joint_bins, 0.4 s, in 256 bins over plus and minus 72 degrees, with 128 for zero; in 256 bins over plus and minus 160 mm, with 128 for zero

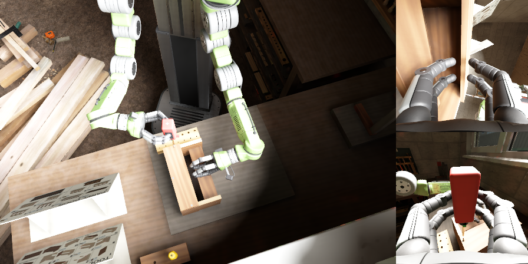R joints -7 -2 53 66 120 -115 63, 487 100 1155, -11 98 -15, 99 12 1, 35, tips 18 -22 144, 18 29 147, -18 29 147, -18 -22 144. L joints 33 -11 70 22 111 -108 116, 567 219 974, 51 -83 -24, 12 -21 97, 23, tips 19 19 147, 18 -20 146, -18 -19 146, -18 19 147. Torso joints 752. Base. Camera 888 334 2208, -37 -11 -92, -24 97 -2

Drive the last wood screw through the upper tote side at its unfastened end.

128 127 128 128 127 129 127 40 128 128 128 128 128 128 128 128 128 128 128 127 128 128 128 128 128 128 128 46 128 128 128 128 128 128 128 128 128 128 128 128 128 128 128 128
